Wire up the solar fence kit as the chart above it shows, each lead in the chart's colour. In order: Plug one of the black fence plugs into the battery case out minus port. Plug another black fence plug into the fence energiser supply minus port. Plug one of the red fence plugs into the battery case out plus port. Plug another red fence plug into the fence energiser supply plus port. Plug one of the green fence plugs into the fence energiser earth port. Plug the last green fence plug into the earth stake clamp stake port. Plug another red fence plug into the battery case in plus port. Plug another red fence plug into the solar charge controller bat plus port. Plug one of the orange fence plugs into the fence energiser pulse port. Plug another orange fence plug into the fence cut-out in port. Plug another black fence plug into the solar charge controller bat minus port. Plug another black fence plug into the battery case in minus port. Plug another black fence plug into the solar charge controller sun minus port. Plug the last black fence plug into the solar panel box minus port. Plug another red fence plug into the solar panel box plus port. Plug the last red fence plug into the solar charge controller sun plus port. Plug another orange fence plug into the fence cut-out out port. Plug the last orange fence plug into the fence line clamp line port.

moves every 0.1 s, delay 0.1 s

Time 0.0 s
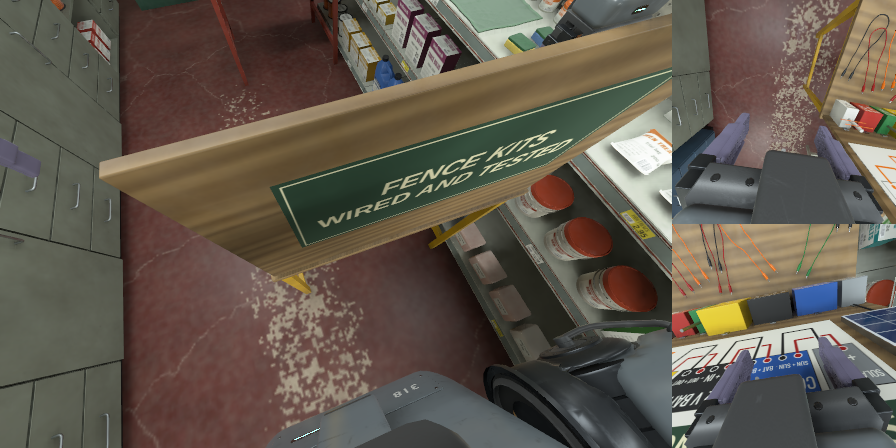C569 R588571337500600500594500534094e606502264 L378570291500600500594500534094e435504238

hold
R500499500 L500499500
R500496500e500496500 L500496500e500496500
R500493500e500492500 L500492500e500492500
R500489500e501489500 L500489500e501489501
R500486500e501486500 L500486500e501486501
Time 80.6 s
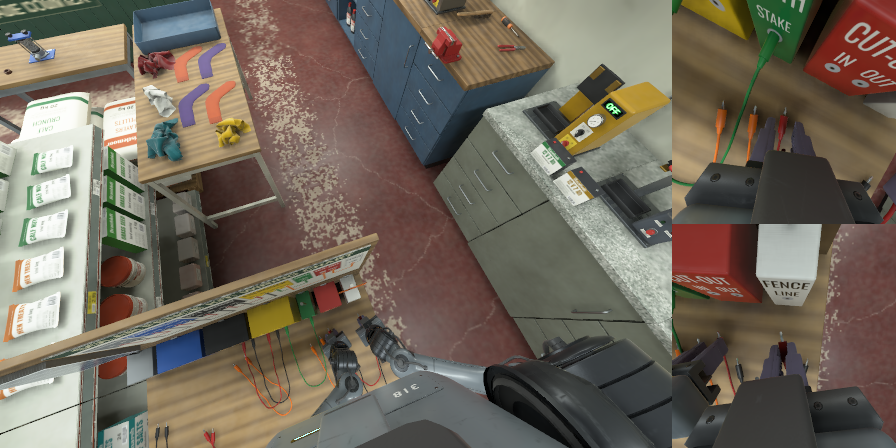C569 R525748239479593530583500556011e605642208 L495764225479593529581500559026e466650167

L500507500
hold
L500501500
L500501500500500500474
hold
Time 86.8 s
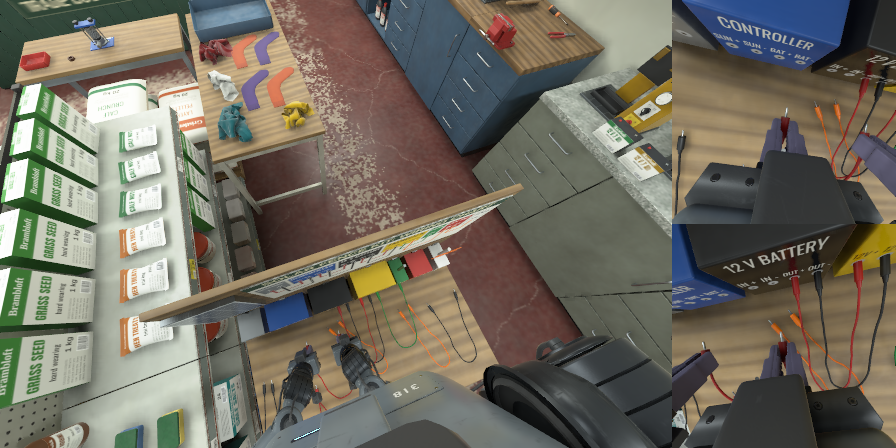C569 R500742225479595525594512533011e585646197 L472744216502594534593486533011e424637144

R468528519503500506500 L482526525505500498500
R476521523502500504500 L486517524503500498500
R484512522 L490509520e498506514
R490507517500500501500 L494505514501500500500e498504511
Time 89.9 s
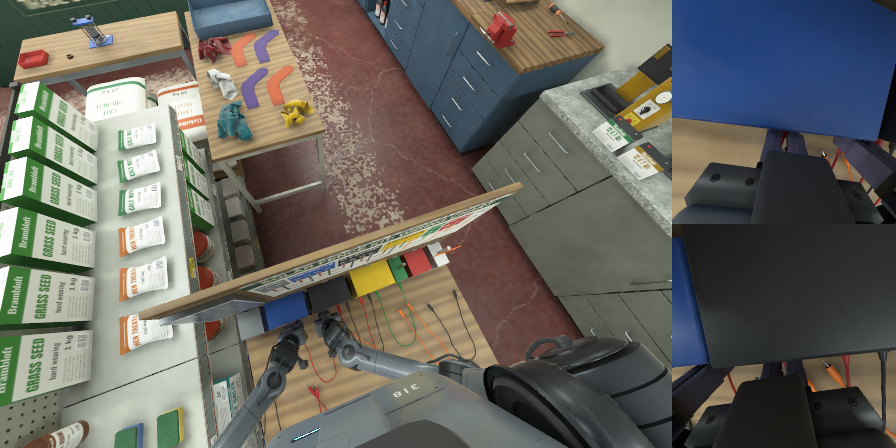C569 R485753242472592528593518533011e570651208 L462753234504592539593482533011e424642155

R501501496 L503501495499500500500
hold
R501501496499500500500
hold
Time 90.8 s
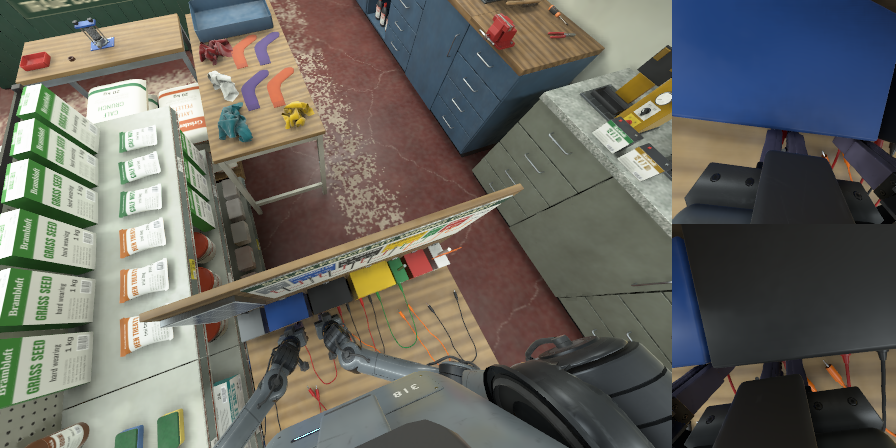C569 R485753242472592529593518533013e570651207 L462753234503592539593483533012e424643155

R500500500
R500499500 L500499500
R502493498 L500493496
R505487496500499500500 L501487493500499500500
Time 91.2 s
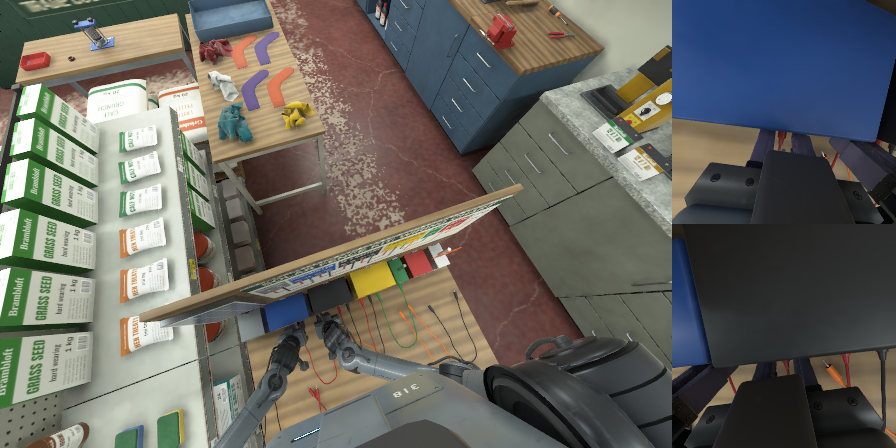C569 R486752242472592529593518533026e571651206 L462752233503592539593482533026e424642154

R512486493500496499500 L506484490499495501500e498495490
R519487494501492497500 L511484489499490503500
R523491495502489496500 L517491490499487504500
R524496496502488496500 L519499492498485504500
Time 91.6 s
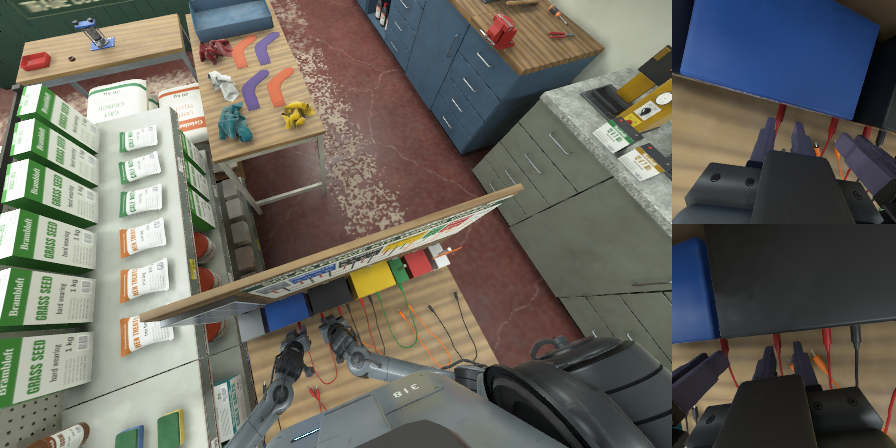C569 R493746239473592527589514543026e581649206 L466746229495593537588486546026e427642150

R525500498502487496500 L519503494498485504500
R524502498503486496500e525497513 L519503494498485504500
R524503497503486496500 L520503493497484504500
R524503498503487496500 L520503492497484504500
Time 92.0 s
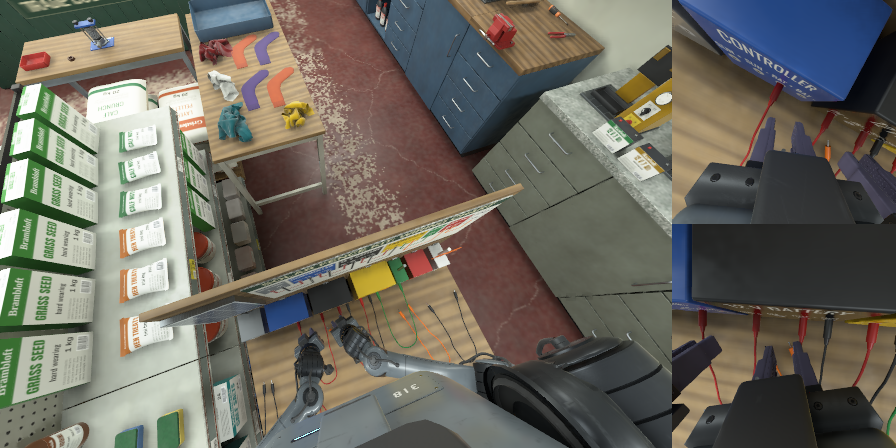C569 R504747238473593525579506561026e593648211 L475747226482593531575493566026e443646152

R522503498503487497500 L519503493497485504500
R518503498502489497500 L517502493497487503500
R514502500502492498500 L513501496498491502500
R509501500501494499500 L507501497498494501500
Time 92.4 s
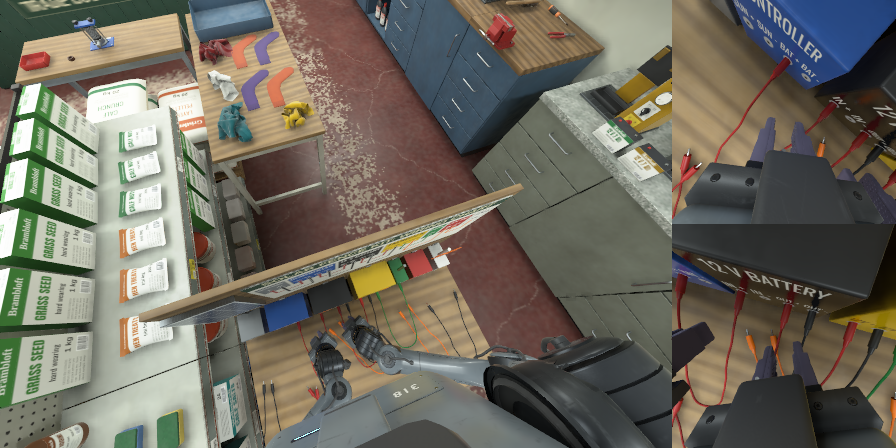C569 R513748237473593524567500574026e600646214 L483748223472593522560499580026e457648156

R504500499 L502501499499497501500
L500500500
hold
L500500500
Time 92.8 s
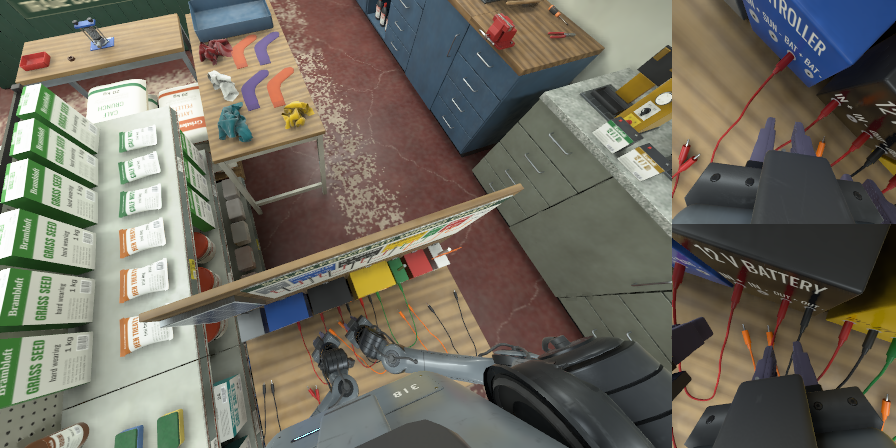C569 R513748237473593523566500575026e601645214 L483748222471593521559500581026e459648157

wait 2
B500495500
B500483500
B500470500
B500466500
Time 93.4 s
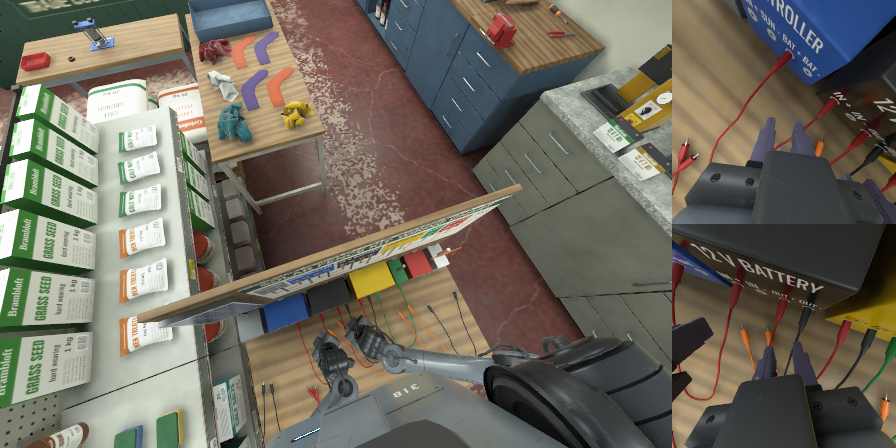C569 R513748237473593523566500575026e603645215 L483748222471593521559500581026e461648158

B500472500
B500487500
hold
hold
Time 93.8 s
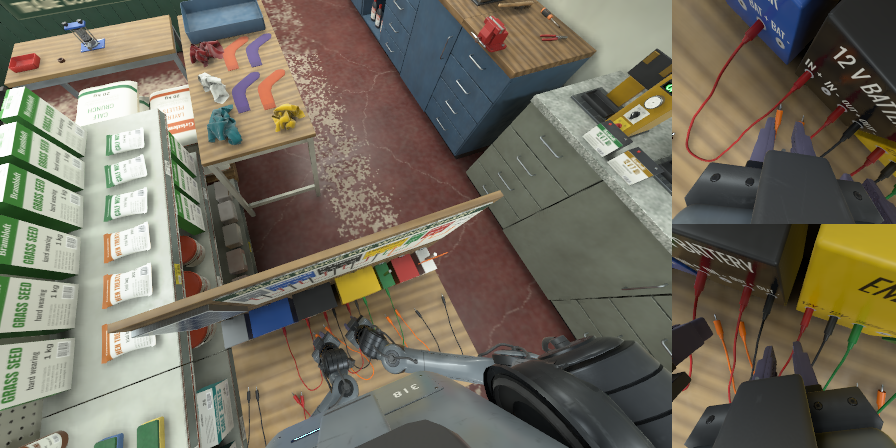C569 R514748237473593523566500575026e601645214 L484748223471593521559500581026e459648157

hold
hold
hold
hold
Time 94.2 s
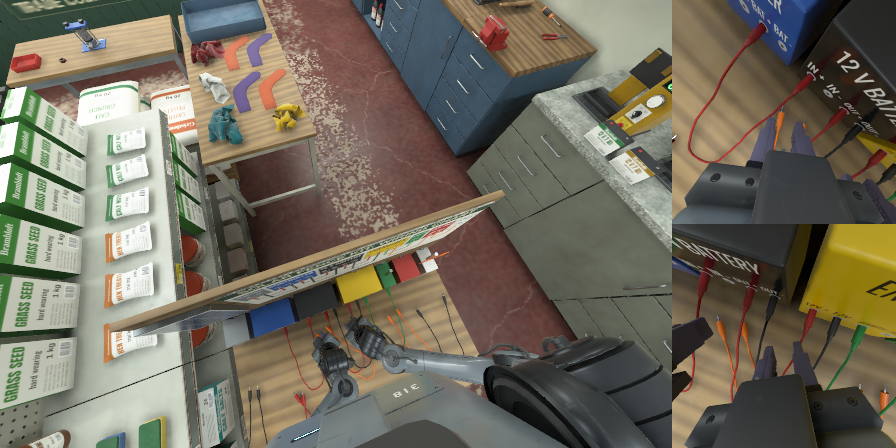C569 R513748237473593523566500575026e601645214 L483748222471593521559500581026e459648157

L504501497500500500481
L509501494
L510501493
L508502494
